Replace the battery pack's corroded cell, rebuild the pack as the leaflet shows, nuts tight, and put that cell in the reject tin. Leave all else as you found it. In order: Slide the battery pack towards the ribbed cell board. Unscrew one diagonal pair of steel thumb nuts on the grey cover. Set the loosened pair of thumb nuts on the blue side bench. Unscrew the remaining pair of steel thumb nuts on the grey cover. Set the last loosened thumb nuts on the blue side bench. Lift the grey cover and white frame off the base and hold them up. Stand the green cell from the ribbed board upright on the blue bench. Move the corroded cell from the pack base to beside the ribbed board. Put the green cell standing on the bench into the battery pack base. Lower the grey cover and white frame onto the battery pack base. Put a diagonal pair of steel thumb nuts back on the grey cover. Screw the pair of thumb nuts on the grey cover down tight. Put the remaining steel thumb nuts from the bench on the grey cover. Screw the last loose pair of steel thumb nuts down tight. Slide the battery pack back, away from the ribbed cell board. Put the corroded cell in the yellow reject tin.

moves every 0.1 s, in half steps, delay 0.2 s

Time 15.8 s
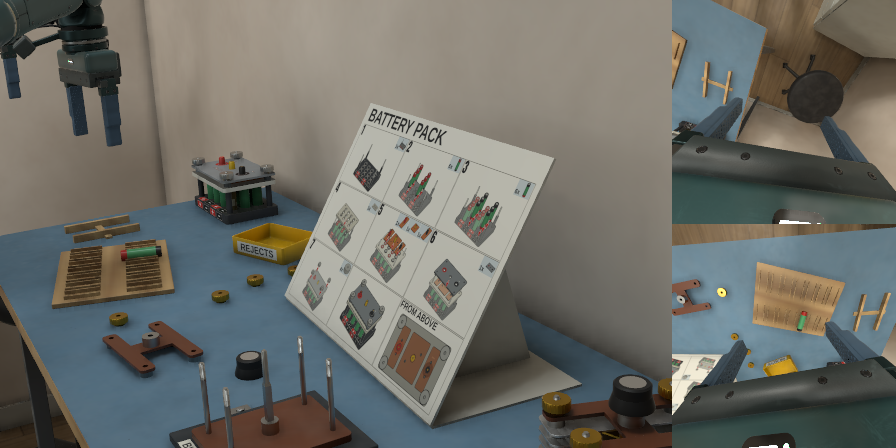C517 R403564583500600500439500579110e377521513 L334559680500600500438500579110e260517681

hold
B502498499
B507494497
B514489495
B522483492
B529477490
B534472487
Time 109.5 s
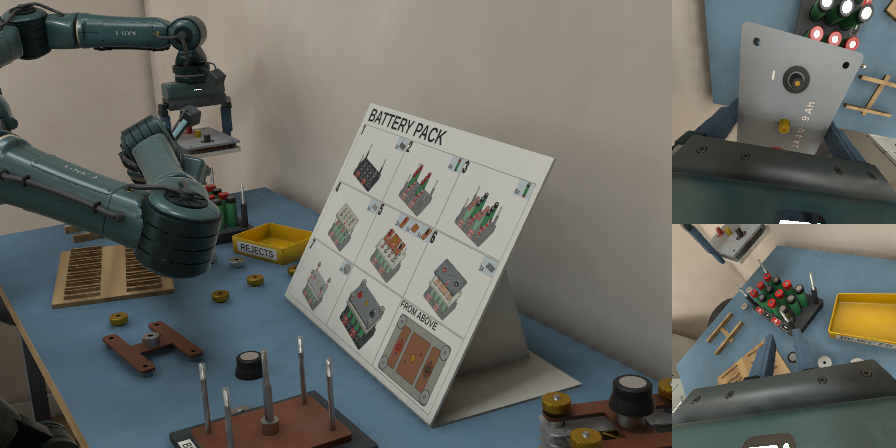C517 R430593608506563578594521475025e448572495 L424590680500600500412500453106e349531682

R507480545435548529500e491430655
R508480544436550523500
R508482544439550518500
R507502532451540510500
R505522522465528504500
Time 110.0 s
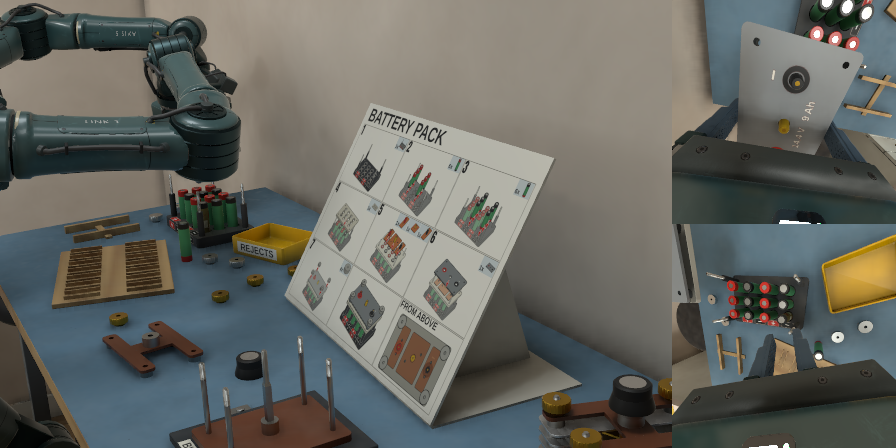C517 R432587622502598522562516423025e446551543 L424590681500600500412500453106e349531682

R506532511482516500500
R503528504
R500518500
R500506500
hold
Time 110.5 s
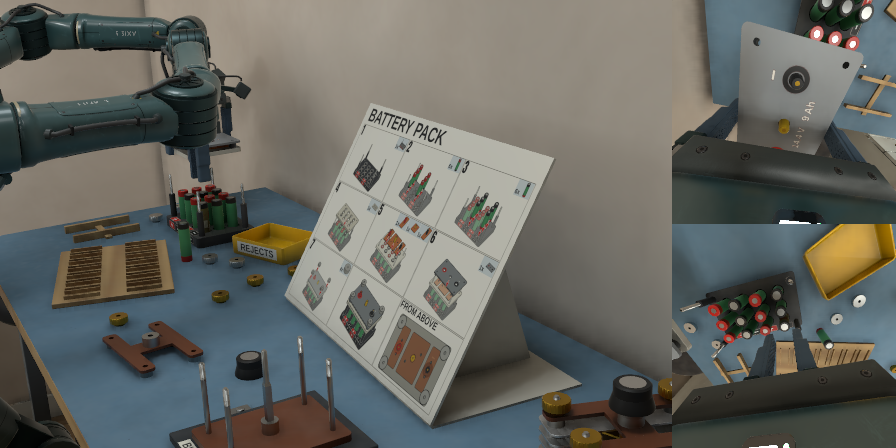C517 R433593626500600500547500412025e441551553 L424590680500600500412500453106e349531682

hold
hold
R503512499
R502524501
R502536501
R502538501
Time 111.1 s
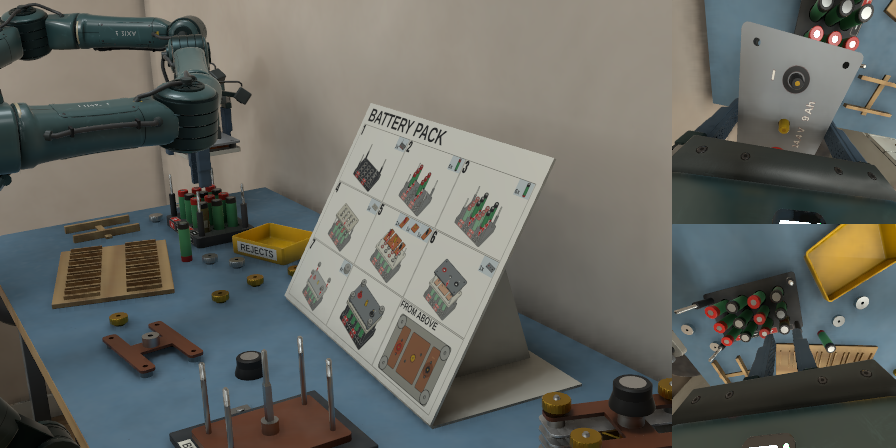C517 R433595626501600500547500412025e441551553 L424590681500600500412500453106e349531682

R501538498
R500534500
R500528500
R500520500
hold
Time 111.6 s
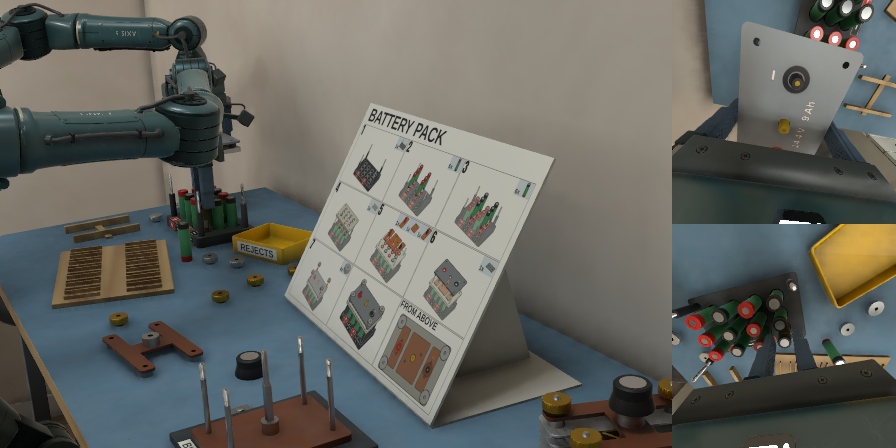C517 R433604626501600500547500412025e441556552 L424590680500600500412500453106e349531682

hold
R500500500
R500500500500500500475
hold
hold
hold
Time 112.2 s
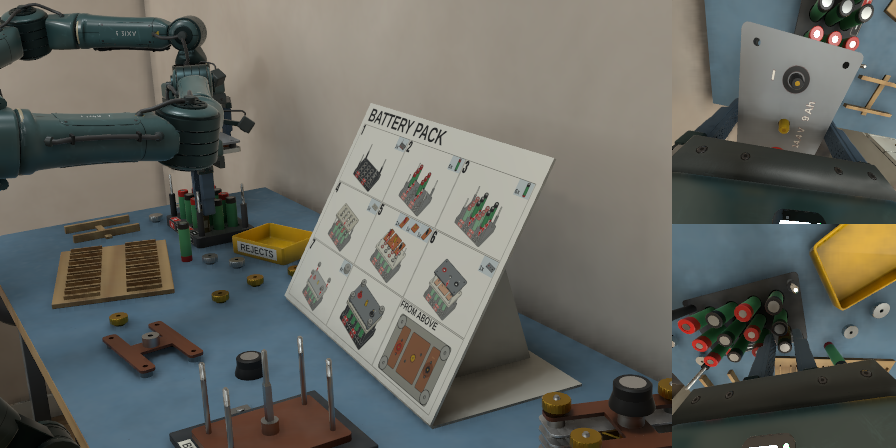C517 R433606626500600500547500412018e441557552 L424590681500600500412500453106e349531682

hold
hold
R500494500
R500482500
R500468500
R498456499
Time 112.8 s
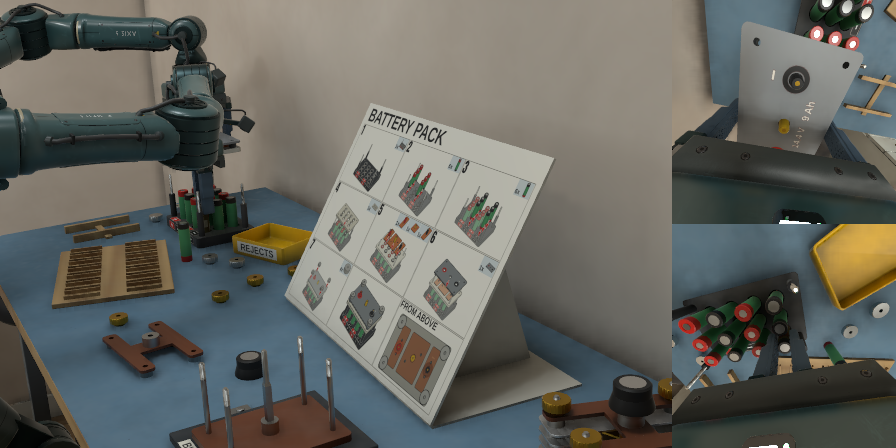C517 R434605627500600500547500412017e441557552 L424590681500600500412500453106e349531682

R498444499
R500434500
R500438500
R500456500
R500476500
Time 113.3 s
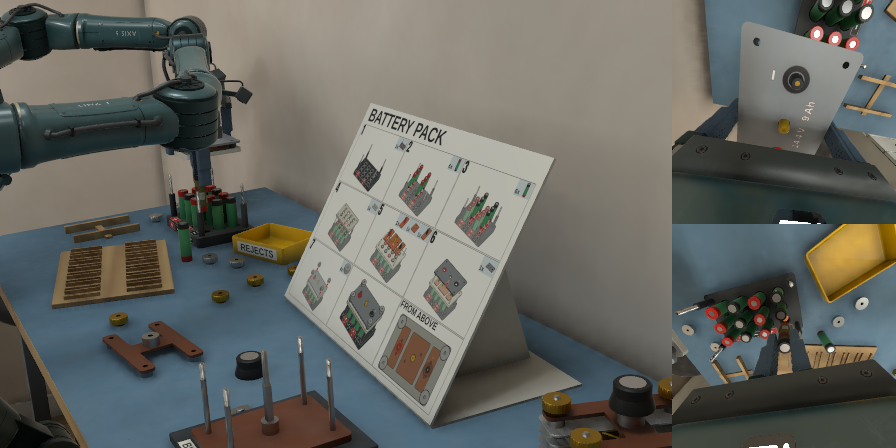C517 R433590627500600501547500412017e441549553 L424590681500600500412500453106e349531682

hold
hold
hold
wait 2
R501480498
R500462491e503460493
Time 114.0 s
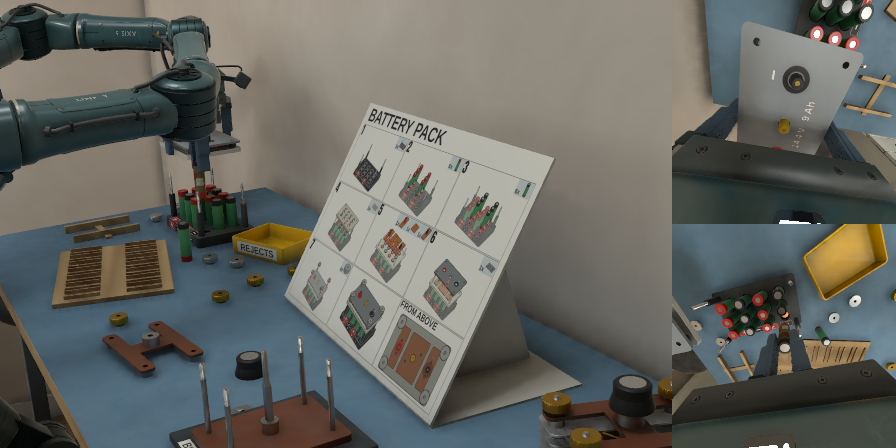C517 R433587627500600500547500412017e441548554 L424590681500600500412500453106e349531682

R498448462e518436462
R499446427e531436433
R496464395e541456404
R494486376e541482389
R494504367497500501500
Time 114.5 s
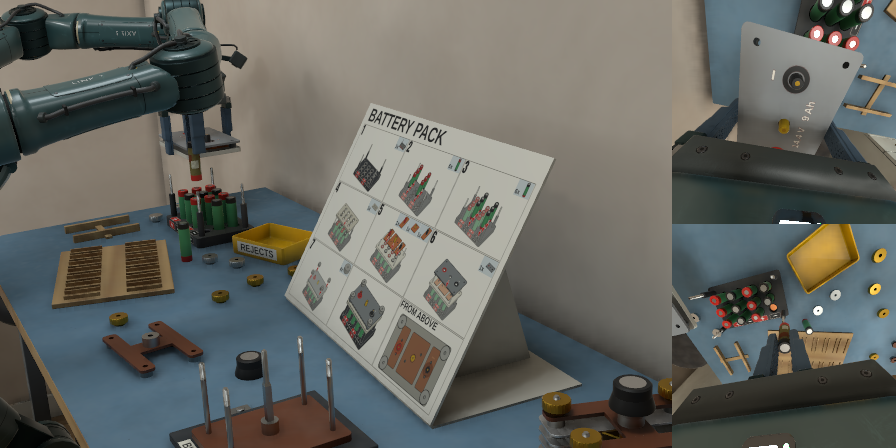C517 R433576613501600501547501412017e447535541 L424590681500600500412500453106e349531682

R496514372
R497550399
R497588430
R496610465
R497606488
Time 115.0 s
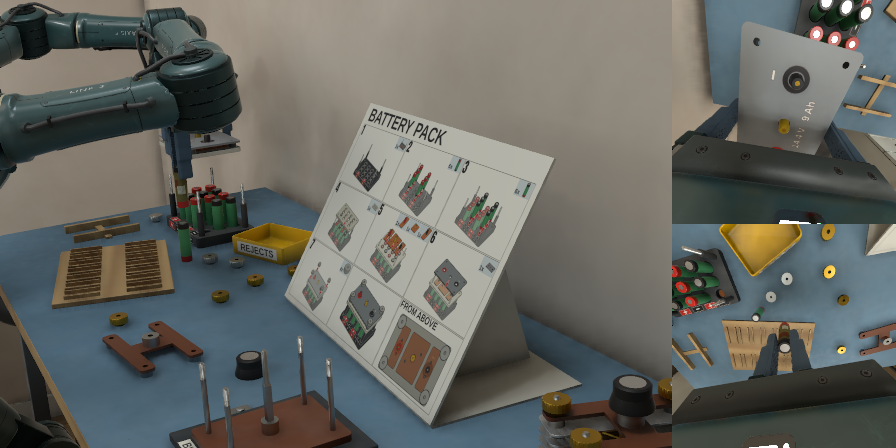C517 R432586585501600500547500412017e453541515 L424590680500600500412500453106e349531682

R499586497
R500562500
R500538500
R500522500
R500510500
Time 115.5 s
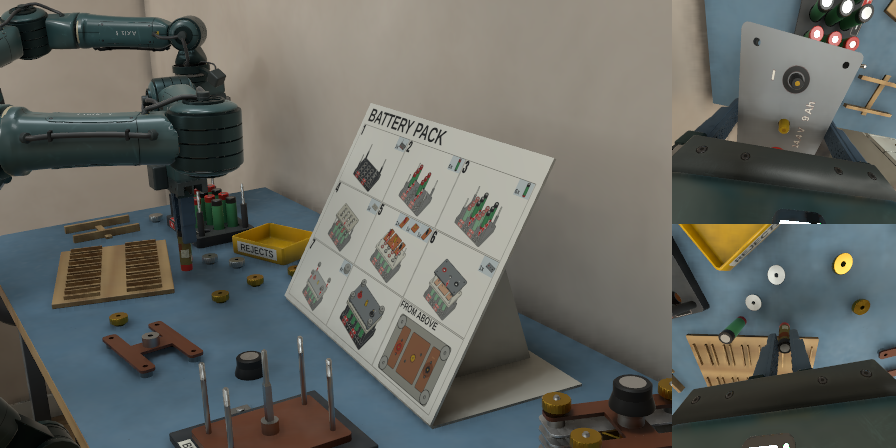C517 R432606584501600500547500412017e453551513 L424590681500600500412500453106e349531682

R500502500500500500513
hold
hold
hold
R498496499
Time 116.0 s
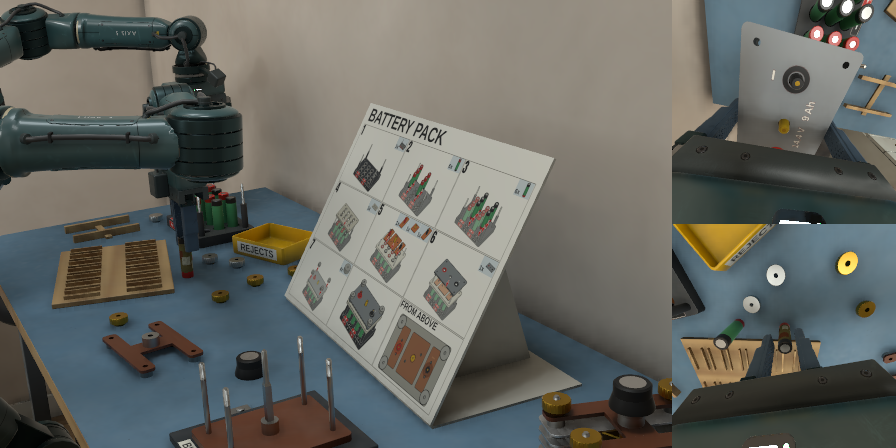C517 R432608584501600500547500412030e453552513 L424590681500600500412500453106e349531682

R500480500
R499460506
R493444530
R486438558
R482458580
R481488582
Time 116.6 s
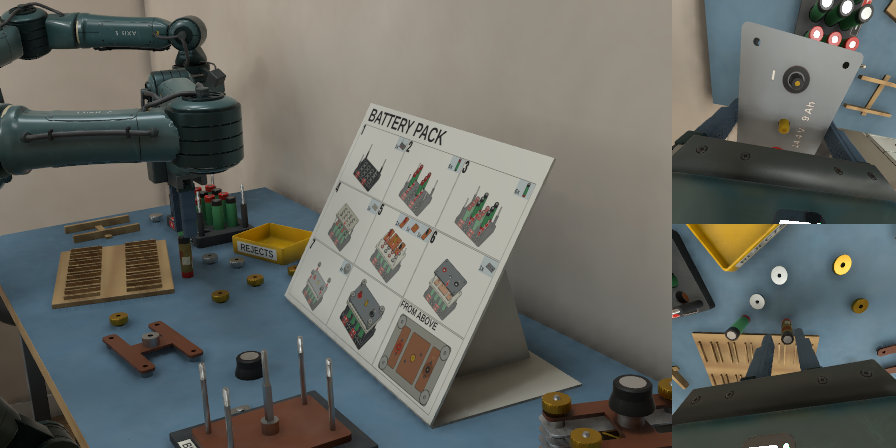C517 R431599588501600500547500412030e453547519 L424590680500600500412500453106e349531682

R487514556
R494522526
R498516508
hold
hold
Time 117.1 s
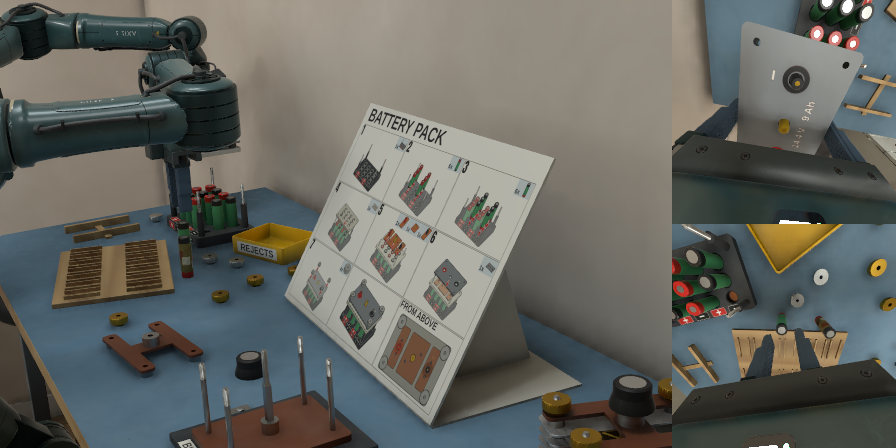C517 R428598602500600499547499412030e451547531 L424590681500600500412500453106e349531682

hold
hold
R502512501502500501496
R503524504
R504534502
R501534503
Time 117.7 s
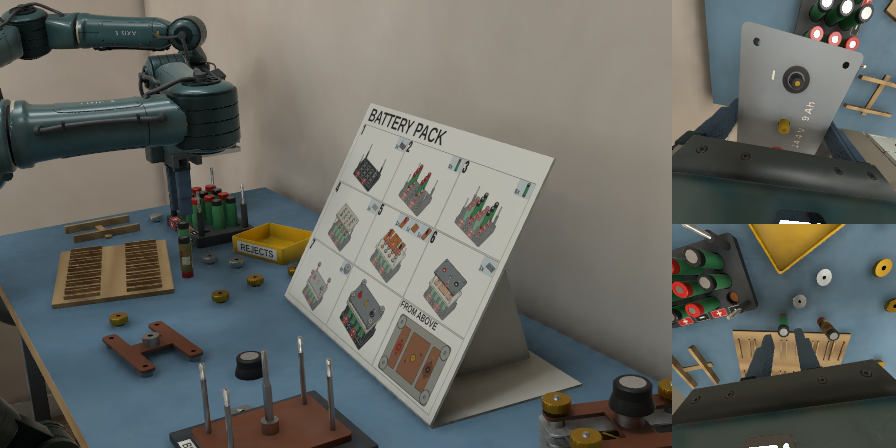C517 R428600603500600500547500412026e451549531 L424590681500600500412500453106e349531682

R500532500
R500522500e499506502
R500512500e500498500
hold
hold
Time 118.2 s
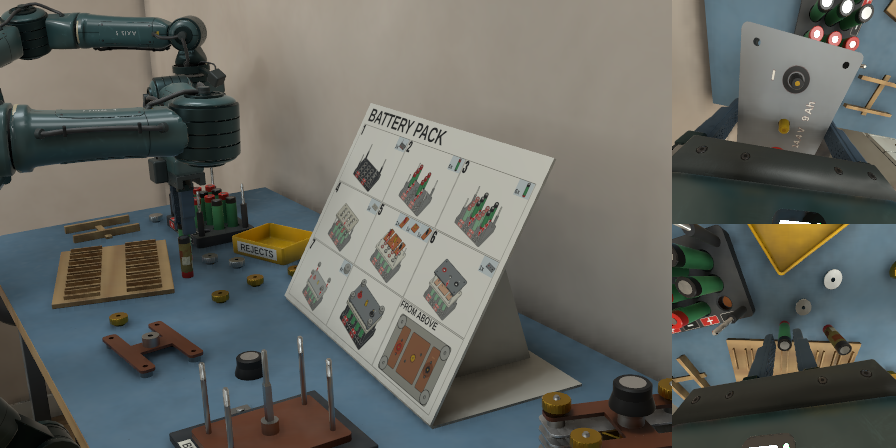C517 R428607603500600500547500412026e451552531 L424590681500600500412500453106e349531682

R500500500499500502474
hold
R500500500500500500500
hold
R500496500
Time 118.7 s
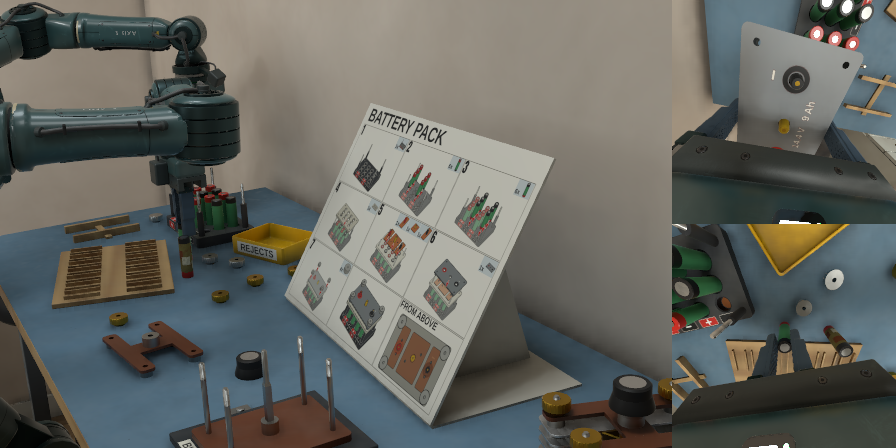C517 R428608603499600500547500412017e451551532 L424590681500600500412500453106e349531682

R500482500
R500462500
R500428500
R501402503
R504394524
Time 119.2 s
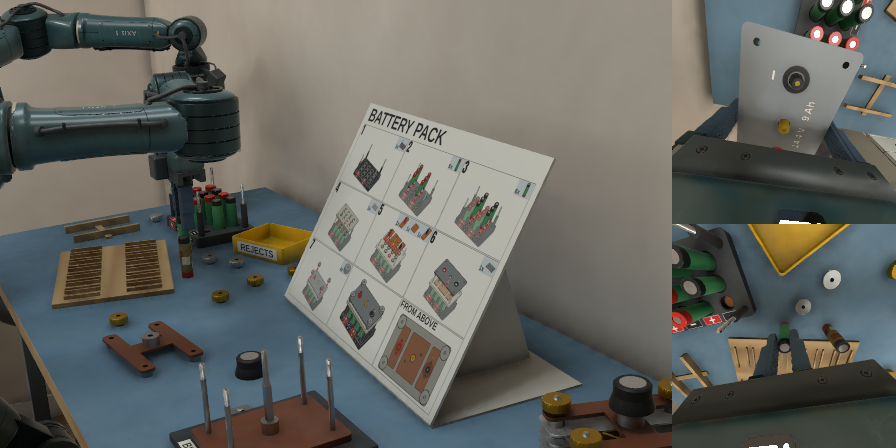C517 R428604603500600500547500412017e451550532 L424590681500600500412500453106e349531682

R509406551
R515442582
R519476600
R517510585
R513528561
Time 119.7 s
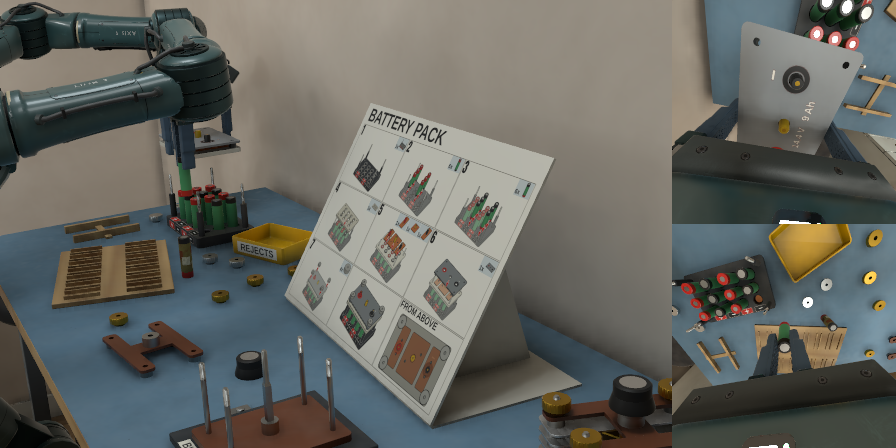C517 R431581616499600500547500412017e445537546 L424590680500600500412500453106e349531682

R508534530
R504530511
R500518500
hold
hold
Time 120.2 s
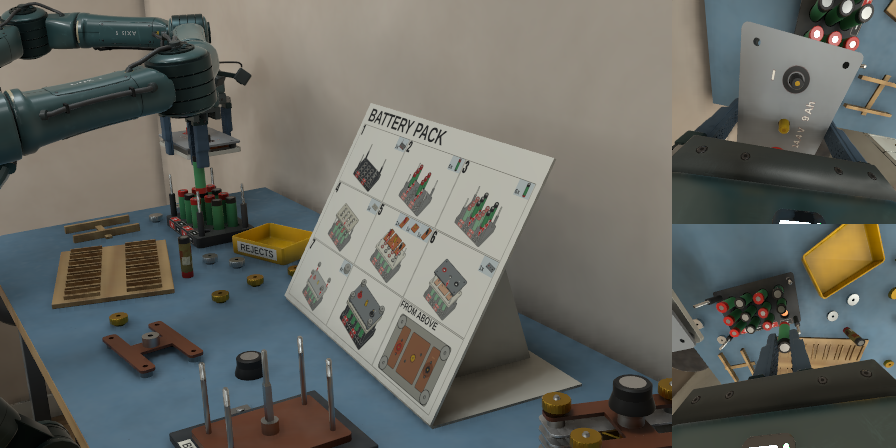C517 R433587627500600500547500412017e441540552 L424590680500600500412500453106e349531682

hold
hold
R500516500
R502534501
R502552501
R501560498
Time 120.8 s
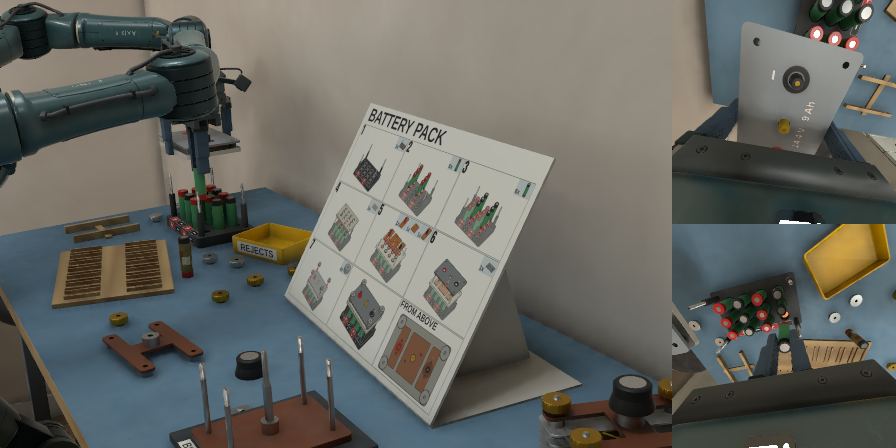C517 R433591627500600500547500412017e441542552 L424590681500600500412500453106e349531682

R499552497
R500538500
R500526500
R500524500
R500520500
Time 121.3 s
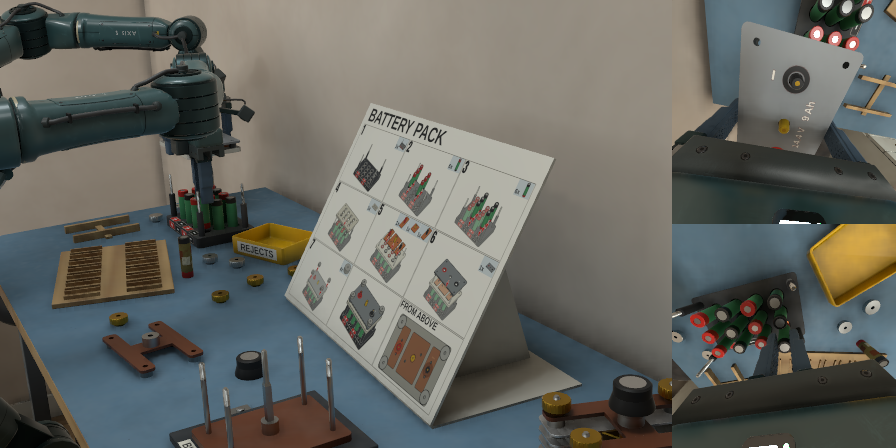C517 R433603626500600500547500412017e442548552 L424590681500600500412500453106e349531682

R500518500
hold
hold
hold
R500500500500500500510
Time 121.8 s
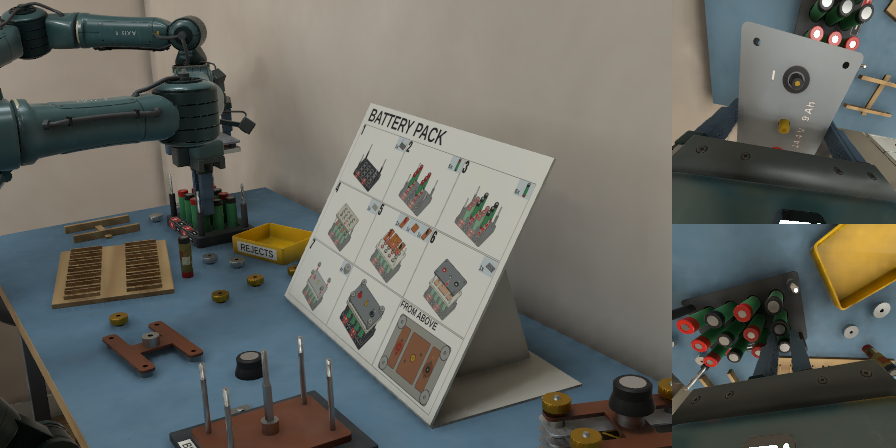C517 R433606626500600500547500412017e442550552 L424590681500600500412500453106e349531682

R500500500500500500507
hold
hold
R500490500
R500472500
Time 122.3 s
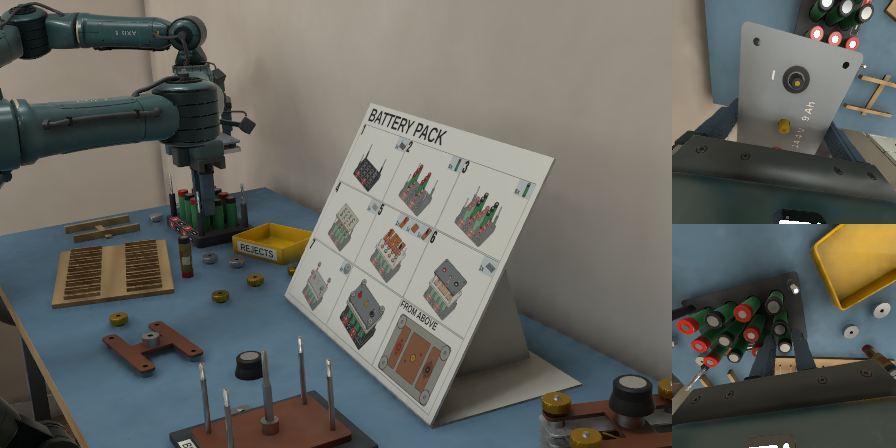C517 R433606627500600500547500412024e442550552 L424590681500600500412500453106e349531682

R501446498500496500500
R503422495500488500500
R507428486500462500510
R513462473500422500500
R518490462500396500500 L500488496
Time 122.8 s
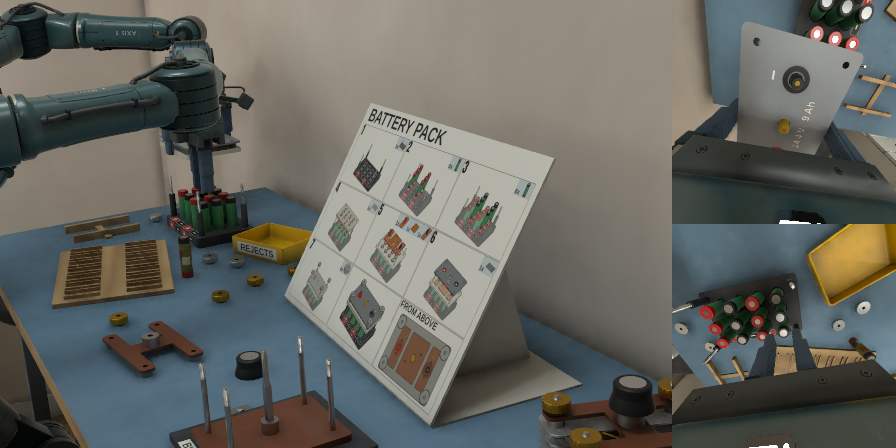C517 R434592625500600500558500418028e442543551 L424590681500600500412500453106e349531682

R520500458502386501500 L502474490
R518500458502384501500 L507466466
R517500459500384500500 L513476429
R519500460500382500500 L518488400
R520500458499384502500 L521494390
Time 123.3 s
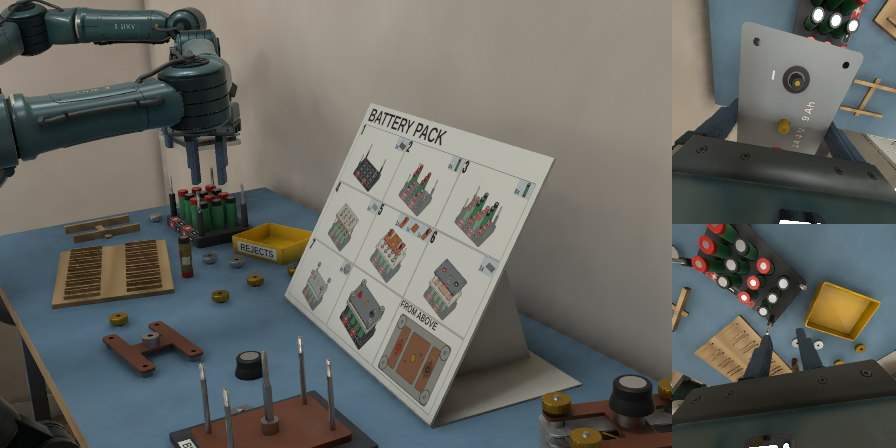C517 R438591616500600501600500493034e447543543 L425586676500600500412500453106e349529681

R518500458500384500500 L520498392
R517500459500384500500 L517500398e542486471
R519500460500384500500 L514504414e537488473
R520500458499384502500 L511512439e529496480
R519500460500386500500 L506522463
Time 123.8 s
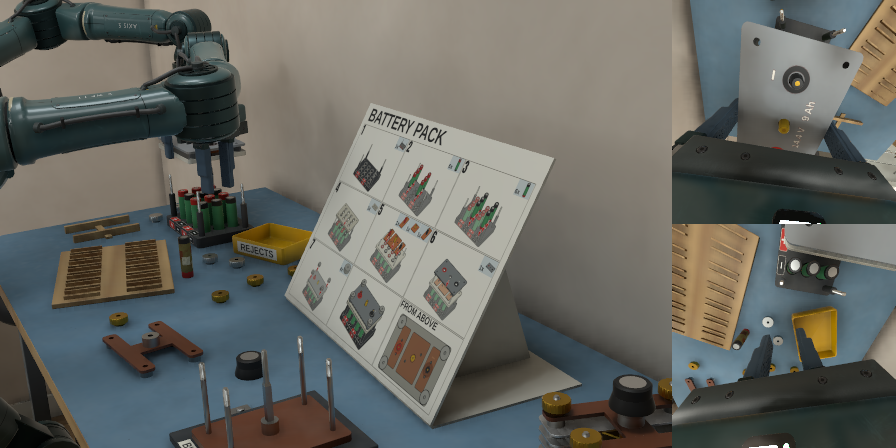C517 R444591604500600500547500588034e451544530 L430585647500600501412501453106e361525674

R519500460500386500500 L505530480
R519508460500384500500 L502530490
R517522459499386502500 L500526496
R513546468500408500500 L500516500
R508574482500448500500 L500506500
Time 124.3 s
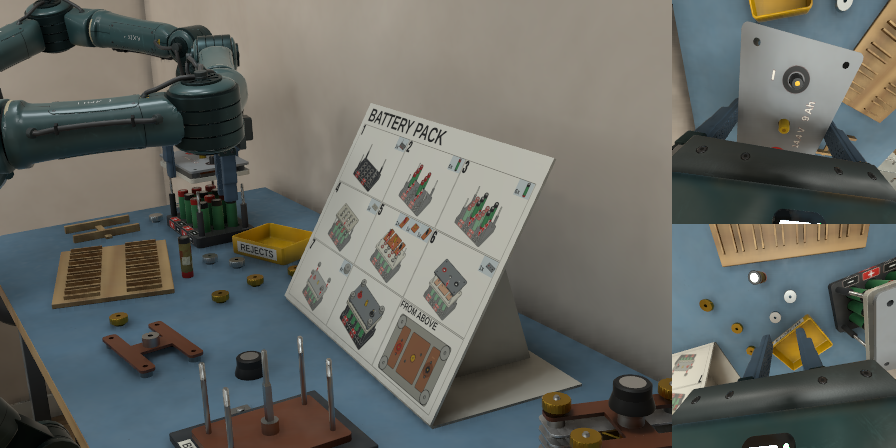C517 R448593594500600500448500585034e453546520 L431593641500600500412500453106e364528673

R503578495500480500500
R501560498
R500532500
hold
hold
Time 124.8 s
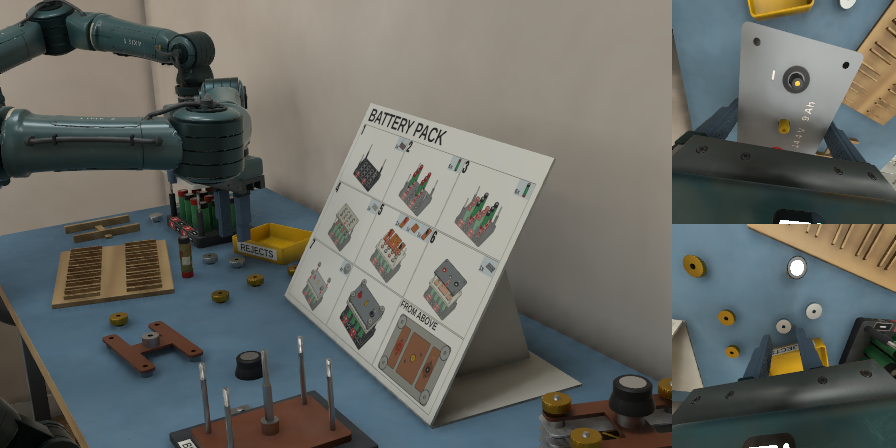C517 R449609591500600500429500570034e453554517 L431594641500600500412500453106e364529673

hold
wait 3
L500504500
L499508502
L497512501
L500514500
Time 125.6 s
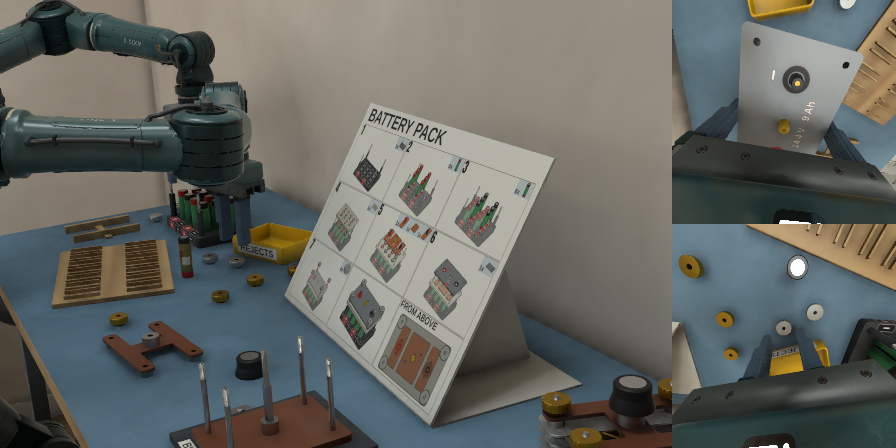C517 R449609591500600500429500571034e453554517 L431595641500600500412500453106e364529673

L500522500
L500528500
L498528499
L500524500
L500518500
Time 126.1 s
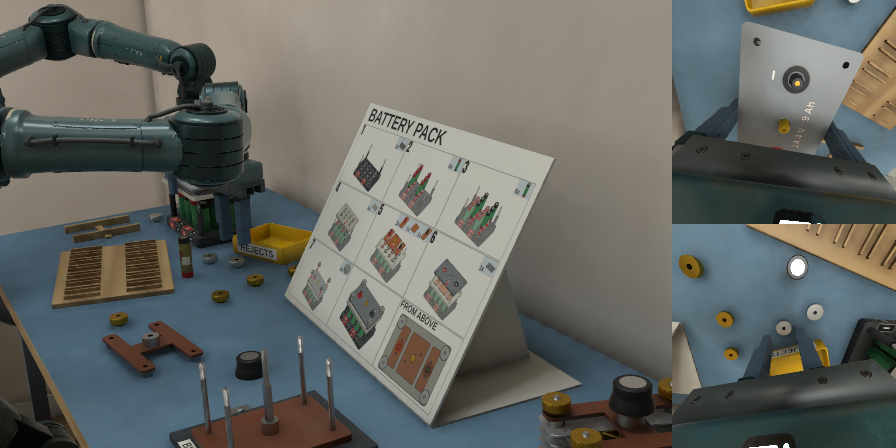C517 R449609591500600500429500571034e453554517 L431601641500600500412500453106e365532674

L500512500
L500506500
hold
hold
hold
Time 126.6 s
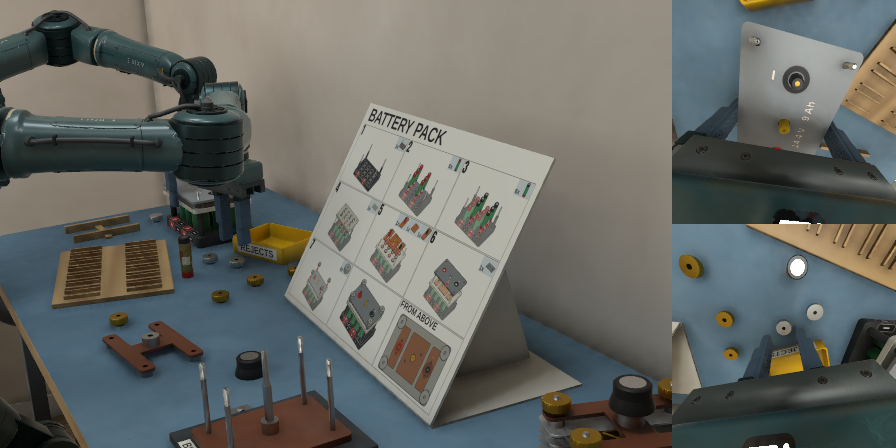C517 R449609591500600500429500571034e453554517 L431605641500600500412501453106e365534674

L498500499500502500510
hold
L500500500500500500500
hold
L500492500
L500476500
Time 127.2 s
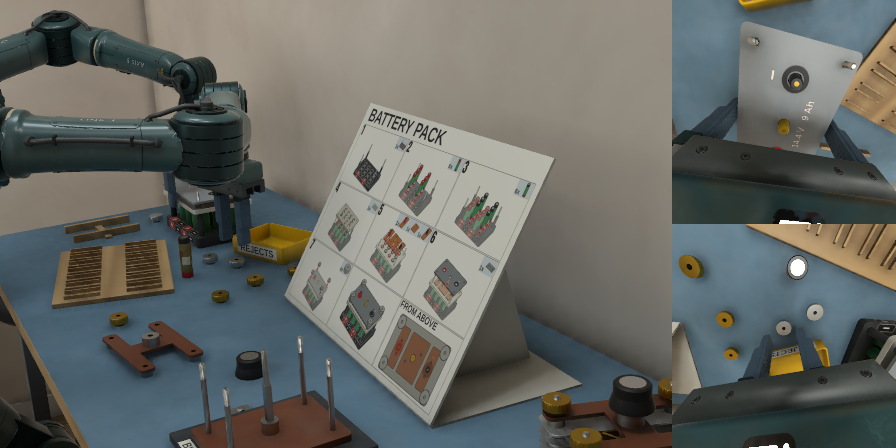C517 R449609591500600500429500571034e453554517 L431605641500600500412501453110e365534674

L500452500
L500434500
L482434514500480500460e472462507
L449450538500444500460
L418472561499412502460
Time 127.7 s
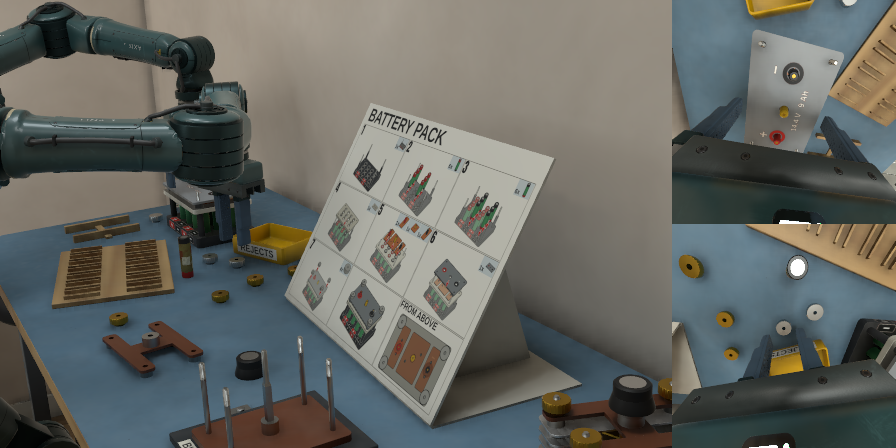C517 R449609591500600500429500571034e453554517 L431594641501600500412501452110e364530674

L403488574499396502460
L404514572499396502460
L412542565500404500460e405516533
L436568547500430500464
L468584525500464500500
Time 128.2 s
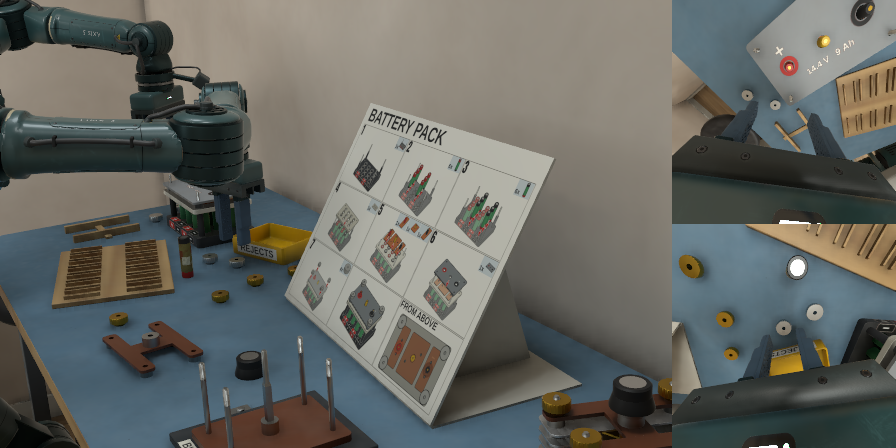C517 R449609591500600500429500571034e453554517 L407592659501600500482500402061e337527685

L492580507501490503500
L500556500
L501528498500500500500
L500512500
hold
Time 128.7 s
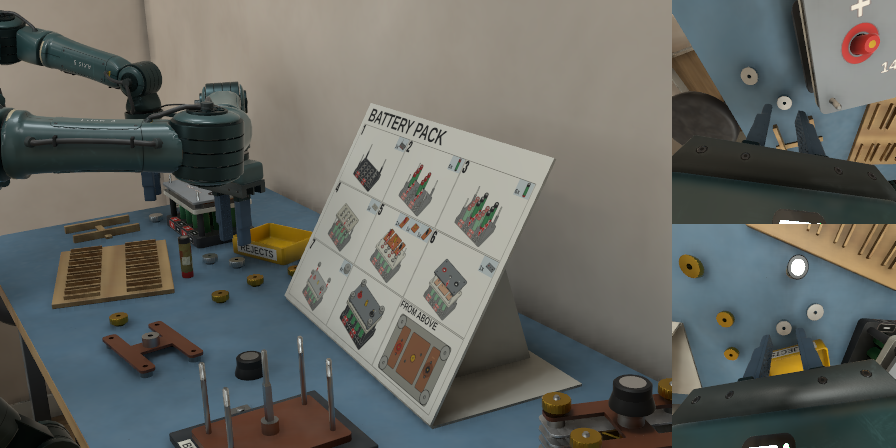C517 R449609591500600500429500571034e453554517 L403609662500600500498500400034e335534686

L500500500
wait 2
R500512500500500500497 L500510500500500500497
R500526500 L500524500
R498538499 L500536500
R499540497 L502538501
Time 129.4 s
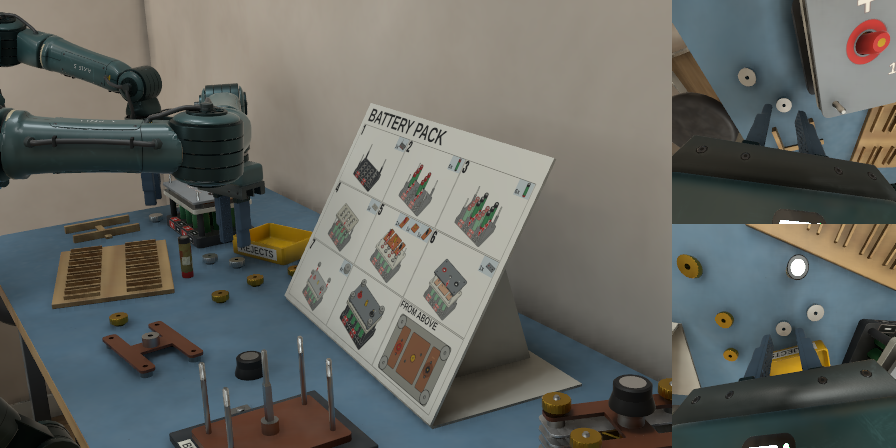C517 R449611591500600500429500571031e453555517 L403611662500600500498500400031e336535687

R501534498 L500534500
R500524500500500500469 L501524498500500500469
R499512502
L500504500
Le503496499
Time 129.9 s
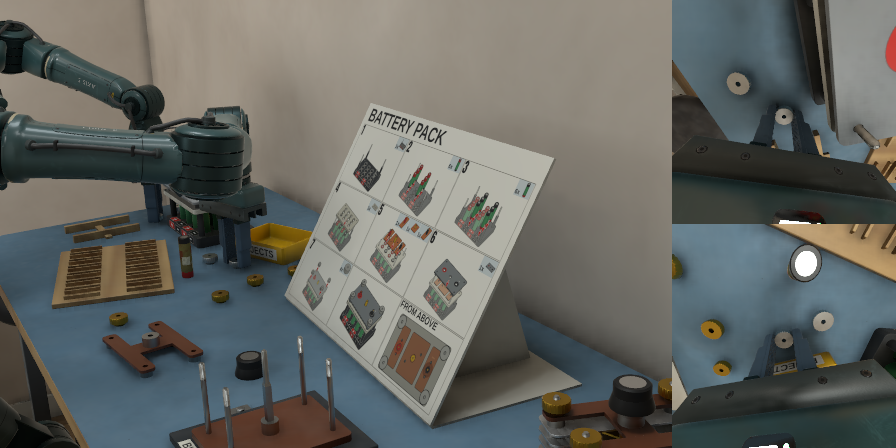C517 R450618591500600500429500571024e453559517 L403618662500600500498500400023e337538687

R500504500 L500502500500498500500
R500494500 L500492500500484500500
R500478500 L500478500500466500500
R500446500 L502454501500436500500
R498418499 L500436500500410500500e488470497
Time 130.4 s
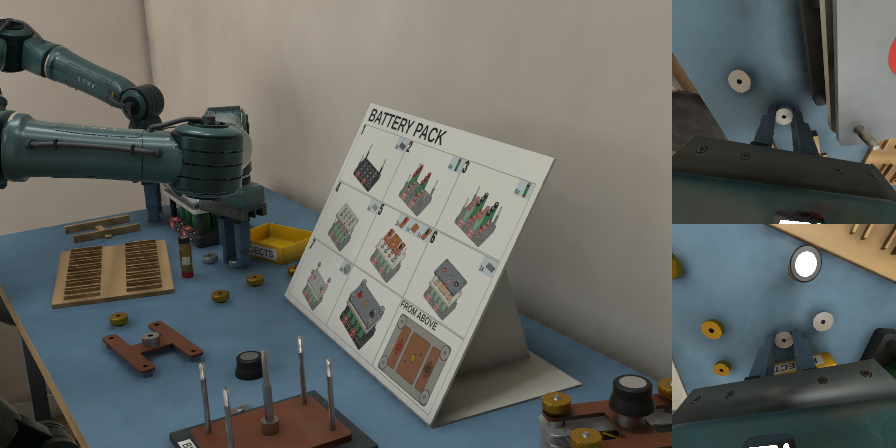C517 R450616591500600500429500571023e453558517 L403617662500600500510500400022e337536687

R499402502 L500426500500398500500e489464495
R501396507 L500426500501392503500e489466495
R501406531 L500424500501390503500e492468494
R500424557 L500428500500390500500e493468492
R500454584 L506436496500390500500e498466490
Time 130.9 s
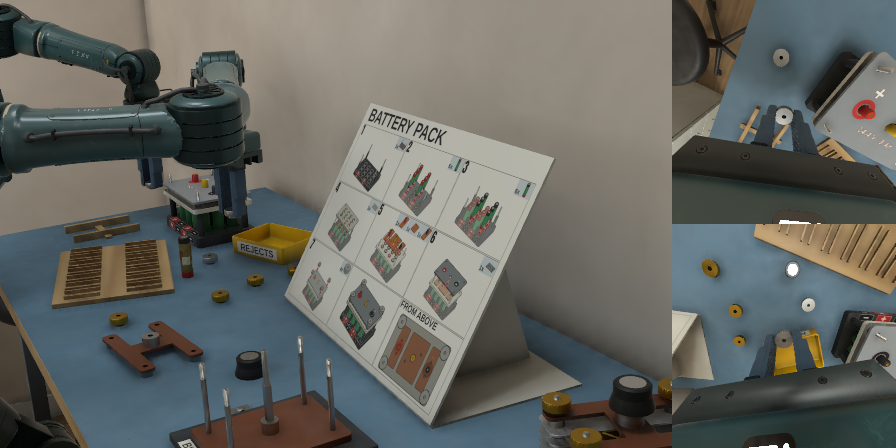C517 R450593593500600500429500571023e453547519 L403598662500600500584500446022e334528686

R500482599 L514450489499390502500e512468488
R503498603 L526468477499390502500e530470483
R502500600 L536484470500392500500
R500502584 L538496467500404500500
R502504567 L534498470500418500500
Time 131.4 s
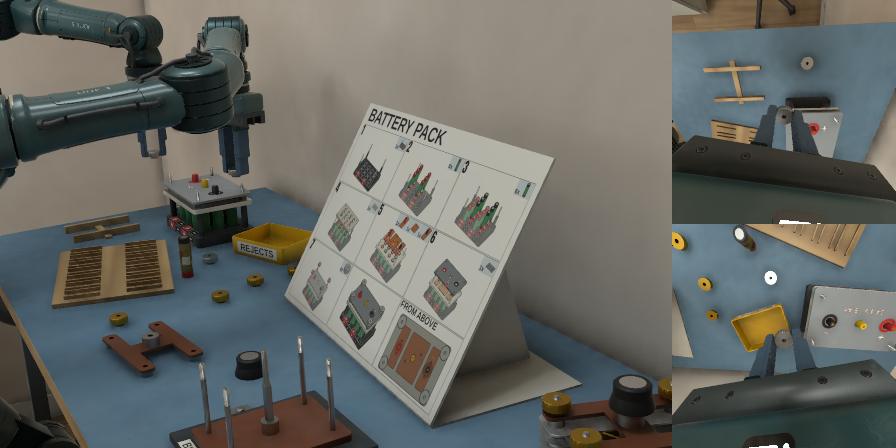C517 R450586615499600499429500571023e448542539 L407587659500600500595501532022e336521683

R501506545 L524504478500440500500
R502508525 L515508487500464500500
R501506512 L507506494500484500500
hold
hold
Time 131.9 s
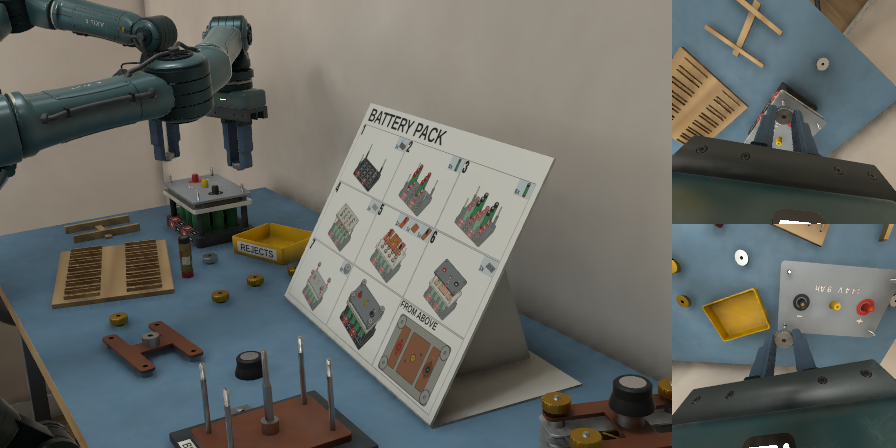C517 R450587629500600500429500571023e439542555 L414588653500600500563500578022e345518679

hold
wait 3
R501510498 L500510500
R503520499 L499520497
R502526501 L499528497
R500526500 L500526500501500498500
